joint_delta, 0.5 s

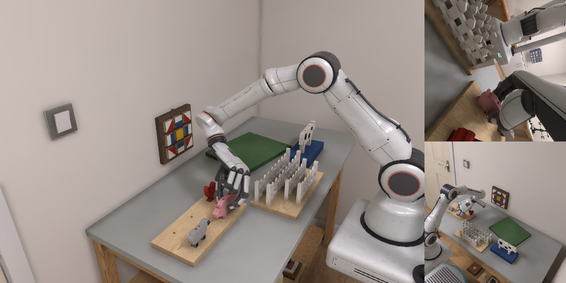R joints -7 39 86 -13 119 123, 523 183 825, -6 54 -84, -100 -8 1, 23, tips 21 44 177, 33 88 178, 9 89 178, -14 57 94, -30 56 84. Torso joints 413. Base. Camera -3 897 1453, 57 -71 -41, -79 -61 -4

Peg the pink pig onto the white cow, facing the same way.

R500501501503495502485t501514496i500492498m500492498r500500498l500500499 B500500500
